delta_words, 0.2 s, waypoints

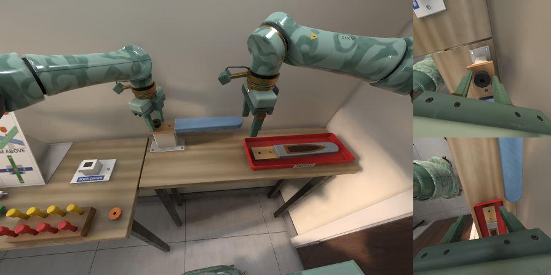R 126 309 334, 0 100 0, -8 0 100, 76. L -181 382 407, 1 100 0, 38 0 93, 43. Base. Camera 1291, 0 75 66, 100 0 0

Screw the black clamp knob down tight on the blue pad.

R right 0 L away 1 cw 12 close 21 B500500500
